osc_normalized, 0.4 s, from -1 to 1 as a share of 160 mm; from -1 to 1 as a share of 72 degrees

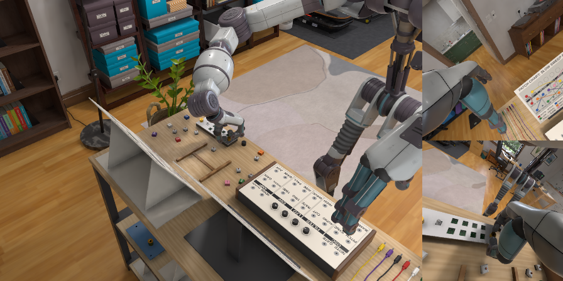R 594 -192 24, 0 0 -100, -99 13 0, 6, tips 24 39 133, 27 77 136, 9 54 93. L 771 488 483, 0 0 -100, -100 0 0, 119, tips 22 14 152, 30 -130 154, 6 -130 154. Base. Camera 1186 669 936, -38 -65 -66, -86 52 -1

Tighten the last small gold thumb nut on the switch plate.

[-0.008, -0.001, -0.001, -0.002, -0.006, -0.013, 0.97, 0.000, 0.024, 0.000, 0.000, -0.028, -0.006, 0.000, 0.000, 0.000, 0.000, 0.000, 0.000, 0.000, 0.000, 0.000, -1.00, 0.000, 0.000, 0.000, 0.000, 0.000, 0.000, 0.000, 0.000, 0.000, 0.000, 0.000, 0.000]
